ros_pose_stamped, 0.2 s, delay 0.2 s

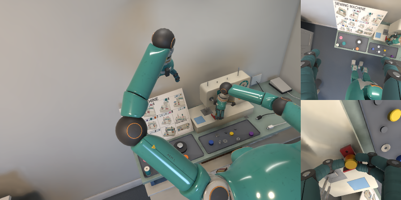R 601 -151 74, 8 15 -99, -92 40 -2, 19, tips 0 -20 131, 12 16 132, -12 16 132. L 423 230 601, 27 6 -96, 14 -99 -2, 126, tips 0 75 145, 12 -74 147, -12 -74 147. Base. Camera -246 401 1136, 75 -13 -65, -30 -94 -17
right_pose: {position: {x: 0.6013, y: -0.1507, z: 0.0744}, orientation: {x: -0.547, y: 0.833, z: 0.039, w: 0.075}}
right_gripper: {position: 0.0194}
right_thumb: {thumb_x: 0.0000, thumb_y: -0.0202, thumb_z: 0.1307}
right_index: {index_x: 0.0115, index_y: 0.0164, index_z: 0.1319}
right_middle: {middle_x: -0.0115, middle_y: 0.0162, middle_z: 0.1320}
left_pose: {position: {x: 0.4234, y: 0.2302, z: 0.6011}, orientation: {x: -0.988, y: -0.069, z: -0.140, w: 0.022}}
left_gripper: {position: 0.1261}
left_thumb: {thumb_x: 0.0000, thumb_y: 0.0751, thumb_z: 0.1454}
left_index: {index_x: 0.0115, index_y: -0.0741, index_z: 0.1465}
left_middle: {middle_x: -0.0115, middle_y: -0.0741, middle_z: 0.1465}
base: {forward: 0.0000, left: 0.0000, turn_left: 0.000}

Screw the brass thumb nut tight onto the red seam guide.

right_pose: {position: {x: 0.6022, y: -0.1507, z: 0.0738}, orientation: {x: -0.181, y: 0.980, z: 0.006, w: 0.086}}
right_gripper: {position: 0.0037}
right_thumb: {thumb_x: 0.0000, thumb_y: -0.0147, thumb_z: 0.1273}
right_index: {index_x: 0.0115, index_y: 0.0125, index_z: 0.1288}
right_middle: {middle_x: -0.0115, middle_y: 0.0116, middle_z: 0.1291}
left_pose: {position: {x: 0.4233, y: 0.2302, z: 0.6012}, orientation: {x: -0.988, y: -0.069, z: -0.140, w: 0.022}}
